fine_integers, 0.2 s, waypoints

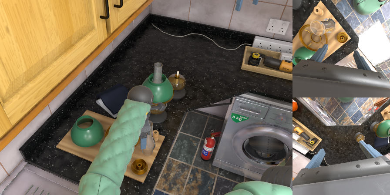R 688 -273 553, 0 0 -100, 0 100 0, 110. L 563 396 230, 0 0 -100, -92 40 0, 82. Base. Camera 53 752 1027, 58 -43 -69, -59 -81 1
68847,-27324,55297,-12,-31389,-2,11000,56257,39601,22989,17133,-26268,18,8166,0,0,0

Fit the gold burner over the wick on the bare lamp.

68876,-27351,55273,-13,-31391,8,11000,55783,40389,17511,17581,-25954,22,8165,-25,-4,1
